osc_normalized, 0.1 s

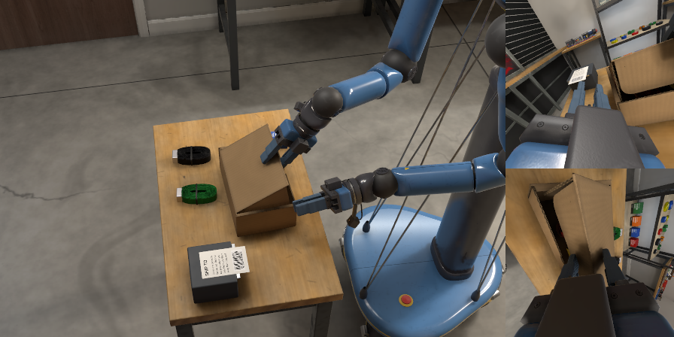R 532 59 141, 60 7 -80, 79 9 60, 48. L 487 214 130, 98 17 -9, 10 -83 -54, 20. Base. Camera 687 1154 1351, -6 -66 -75, -99 11 -1

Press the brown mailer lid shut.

[-0.012, -0.007, -0.018, -0.019, 0.167, -0.004, 0.02, 0.090, 0.083, -0.043, 0.239, 0.078, 0.033, 0.57, 0.000, 0.000, 0.000]
